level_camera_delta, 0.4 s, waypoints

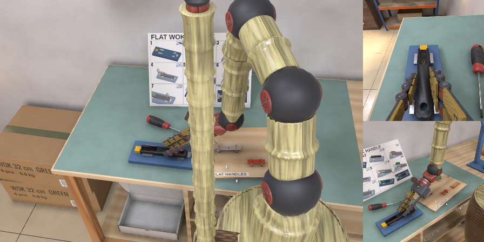R -105 1029 916, -77 63 13, 17 0 99, 27. Camera 1080, -4 70 72, 100 6 0

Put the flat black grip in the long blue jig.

R500501500500500499514
